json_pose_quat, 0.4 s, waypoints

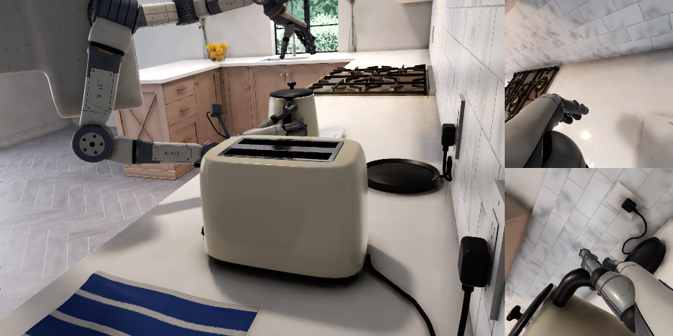R 431 -212 138, 82 56 10, 56 -83 5, 0, tips 64 96 80, 23 81 105, 5 84 111, -13 78 106, -32 69 91. L 636 88 279, 3 -1 -100, -100 -1 -3, 96, tips 15 12 123, 21 -106 124, 4 -106 125, -13 -107 122, -28 -104 102. Camera -27 -1101 383, 34 87 -34, 92 -39 -8
{"right": {"position": [0.431, -0.212, 0.138], "rotation": [0.199, -0.637, -0.215, -0.713], "gripper": 0.000, "thumb": [0.064, 0.096, 0.080], "index": [0.023, 0.081, 0.105], "middle": [0.005, 0.084, 0.111], "ring": [-0.013, 0.078, 0.106], "little": [-0.032, 0.069, 0.091]}, "left": {"position": [0.636, 0.088, 0.279], "rotation": [0.008, -0.711, 0.703, -0.014], "gripper": 0.096, "thumb": [0.015, 0.012, 0.123], "index": [0.021, -0.106, 0.124], "middle": [0.004, -0.106, 0.125], "ring": [-0.013, -0.107, 0.122], "little": [-0.028, -0.104, 0.102]}}

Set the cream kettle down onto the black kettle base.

{"right": {"position": [0.420, -0.209, 0.137], "rotation": [0.278, -0.610, -0.281, -0.687], "thumb": [0.064, 0.097, 0.079]}}
